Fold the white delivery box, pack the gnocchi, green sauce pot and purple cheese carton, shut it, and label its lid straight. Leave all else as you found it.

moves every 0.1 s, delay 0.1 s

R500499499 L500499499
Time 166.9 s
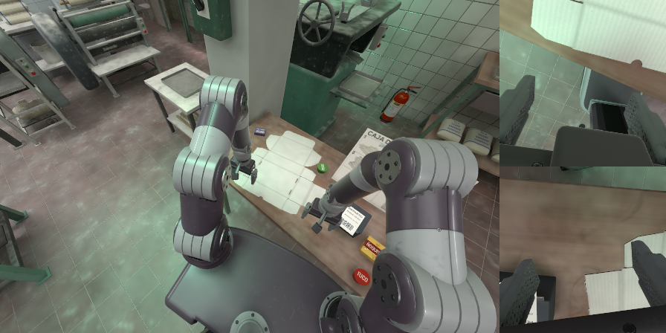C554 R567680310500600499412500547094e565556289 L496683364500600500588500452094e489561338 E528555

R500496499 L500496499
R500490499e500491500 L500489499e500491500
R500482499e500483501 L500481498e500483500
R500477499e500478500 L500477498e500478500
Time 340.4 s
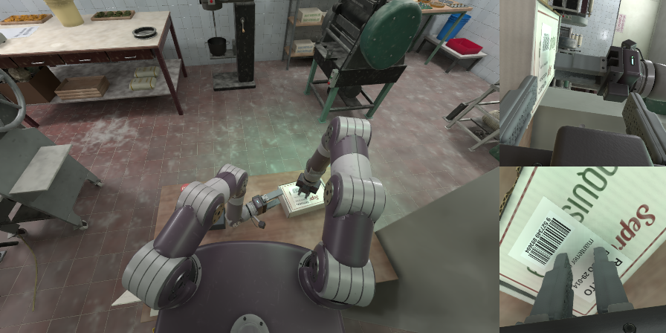C554 R568706355501600498587498450024e563583333 L538695348591500542500400500090e488627329 E500554

L499499499
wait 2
R498505503500498500500
R496511507500497500500
R497512506
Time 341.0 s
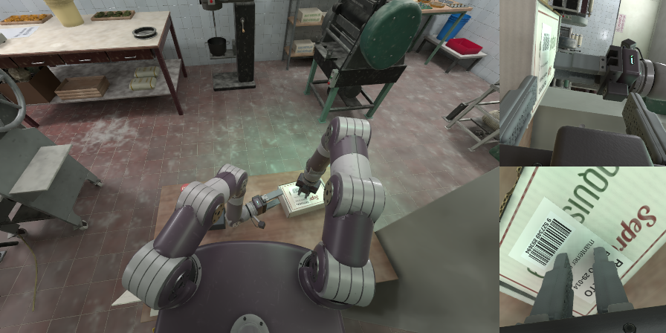C554 R567708356501600497588498452024e563585335 L538695348591500542500400500090e488627329 E500554

R499510502
R499506499
R499504499
R499497500
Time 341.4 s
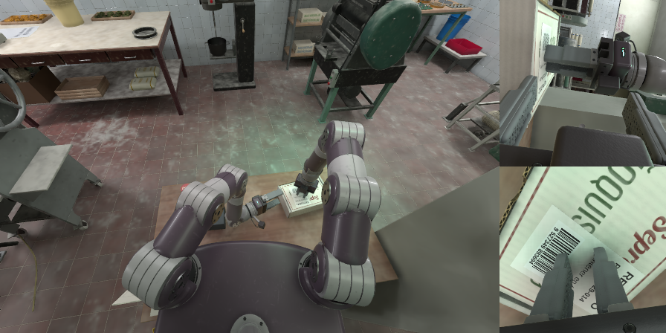C554 R567710358501600497588498452024e563588336 L538695348591499542500400500090e489627330 E500554

R498491504
R495489515
R492494521
R492502517
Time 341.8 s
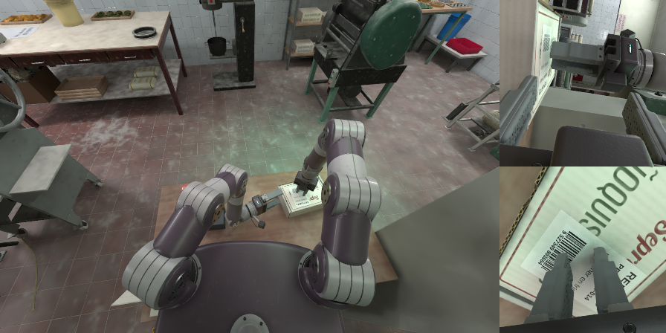C554 R566707362501600497588498452024e561587336 L538695348591500542500400500090e488627329 E500554

R495507510
R498509504
R500508500
R500504499
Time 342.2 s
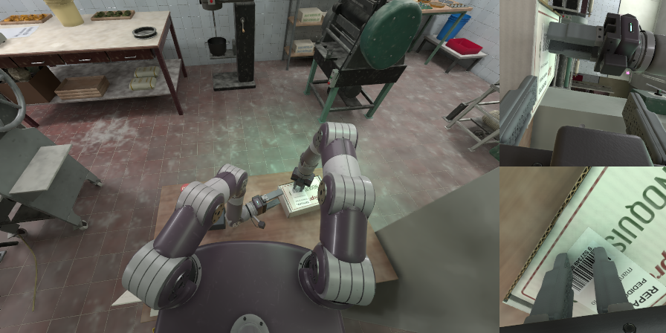C554 R564710366501600497588498452024e560590337 L538695348591500542500400500090e488627329 E500554

hold
R500497499
R501488498500500500522
R509475497
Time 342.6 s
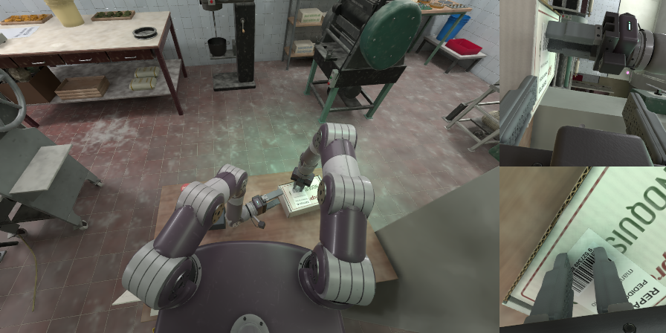C554 R565709366501600497588498452026e560589337 L538695348591500542500400500090e488627329 E500554

R518466494501500500528
R522466490
R523469486500500500525
R524473482
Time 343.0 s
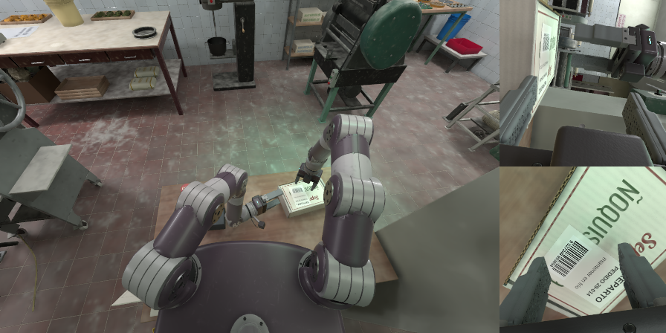C554 R572696363500600498588499452083e566576331 L538695348591499542500400500090e488627329 E500554

R522477479
R513486485
R504495494
hold
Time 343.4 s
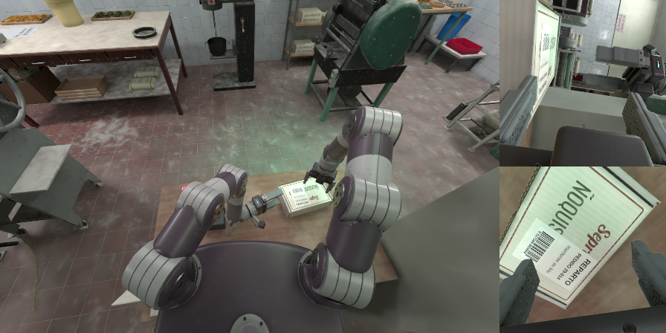C554 R580689357500600498588499452094e570570326 L538695348591500542500400500090e488627329 E500554

hold
hold
R499499498
L497491498500500500504
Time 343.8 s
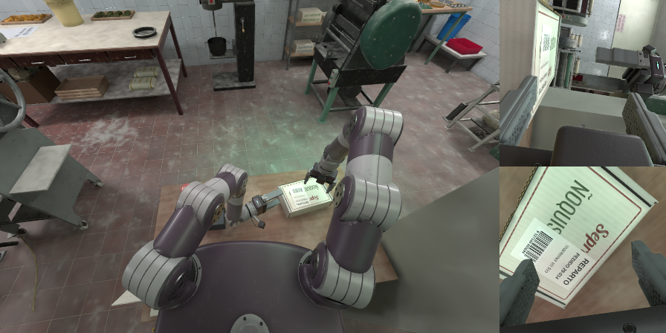C554 R580689357500600498588499452094e570570326 L538695348591500542500400500090e488627329 E500554

L492477497
L488468496
L488465496
L491472496e494477509
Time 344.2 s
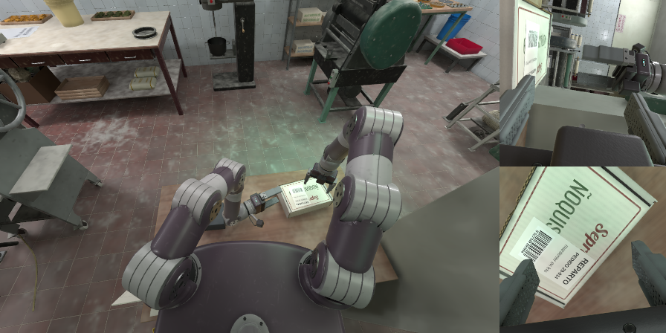C554 R580689357500600498588499452094e570570326 L535685347591500542500400500094e486616331 E500554

L495486498e497490507
Re500500500 Le498498501
hold
hold
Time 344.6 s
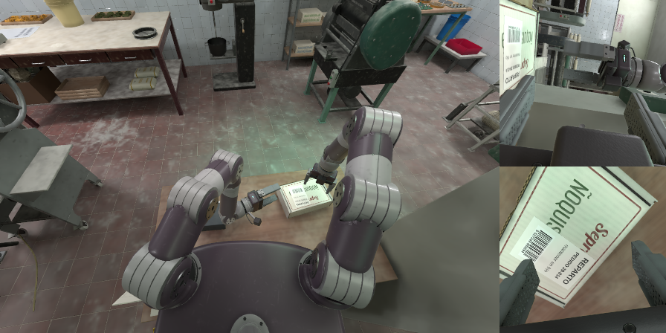C554 R580689357500600498588498452094e570571326 L533681346591500542500400500094e485613333 E500554

hold
hold
hold
hold
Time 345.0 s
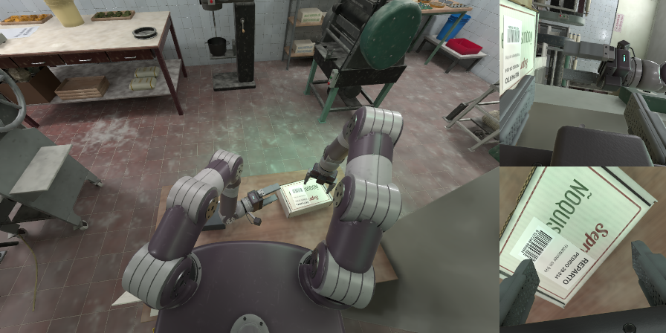C554 R580689357500600498588499452094e570570326 L533680346591500542500400500094e485613333 E500554

hold
hold
hold
hold
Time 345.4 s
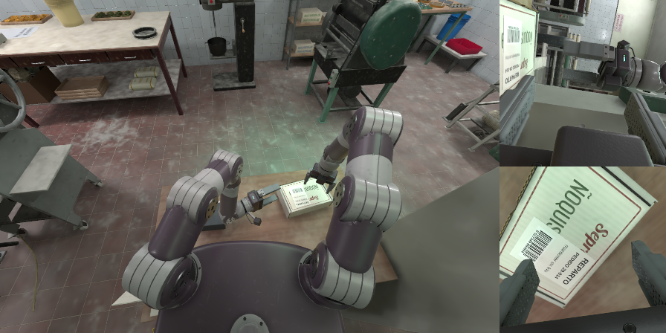C554 R580689357500600498588499452094e570571326 L533680346591500542500400500094e485613332 E500554

done
